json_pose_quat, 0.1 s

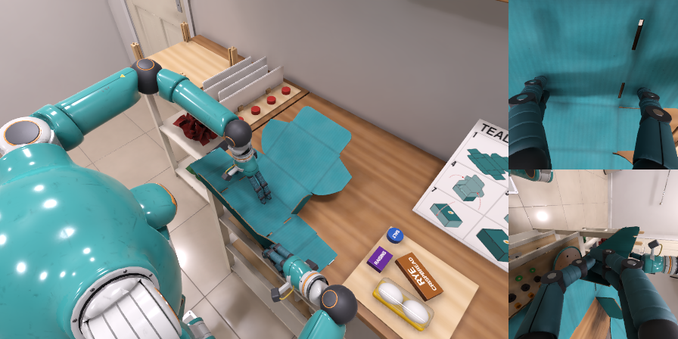R 320 -208 897, 7 87 -49, 4 49 87, 0, tips 0 -6 145, 12 3 146, -12 3 146. L 452 12 877, 10 -1 -99, 5 100 -1, 126, tips 0 75 146, 12 -74 147, -12 -74 146. Base. Camera 74 -447 1646, 42 49 -76, 72 -69 -4
{"right": {"position": [0.320, -0.208, 0.897], "rotation": [0.020, 0.032, 0.864, 0.503], "gripper": 0.000, "thumb": [0.000, -0.006, 0.145], "index": [0.012, 0.003, 0.146], "middle": [-0.012, 0.003, 0.146]}, "left": {"position": [0.452, 0.012, 0.877], "rotation": [0.052, 0.024, 0.998, -0.005], "gripper": 0.126, "thumb": [0.000, 0.075, 0.146], "index": [0.012, -0.074, 0.147], "middle": [-0.012, -0.074, 0.146]}, "base": [0.000, 0.000, 0.000]}

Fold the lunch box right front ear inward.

{"right": {"position": [0.343, -0.199, 0.902], "thumb": [0.000, -0.005, 0.144], "index": [0.012, 0.001, 0.145], "middle": [-0.012, 0.001, 0.146]}, "left": {"position": [0.450, 0.014, 0.871], "rotation": [0.052, 0.028, 0.998, 0.004], "gripper": 0.117, "thumb": [0.000, 0.073, 0.146], "index": [0.012, -0.065, 0.149]}}
